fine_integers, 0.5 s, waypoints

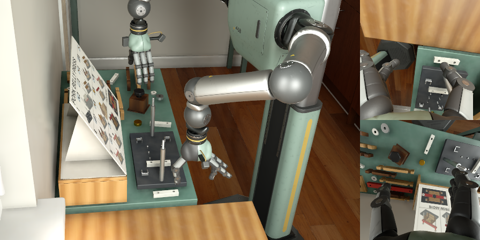R 443 -197 227, 0 0 -100, 0 100 0, 126, tips 0 -75 145, 23 74 147, 0 74 147, -23 74 147. L 428 254 78, -5 0 -100, 98 -21 -5, 89, tips 0 54 145, 23 -102 130, 0 -53 147, -23 -102 129. Base. Camera 1033 1304 1078, -38 -74 -55, -91 42 6
44292,-19742,22673,-18,-31401,-9,12610,0,-7532,14509,2303,7364,14674,0,7364,14674,-2303,7364,14674,42816,25381,7824,-24240,-19510,591,8918,0,5421,14490,2303,-10163,13010,0,-5267,14680,-2303,-10238,12944,0,0,0

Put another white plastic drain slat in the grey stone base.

44322,-19755,22664,-18,-31399,9,12610,0,-7528,14510,2303,7360,14675,0,7360,14675,-2303,7360,14675,50630,21842,5551,-25523,-19893,2750,8959,0,5378,14476,2303,-10363,12810,0,-5249,14668,-2303,-10214,12973,-10,10,5
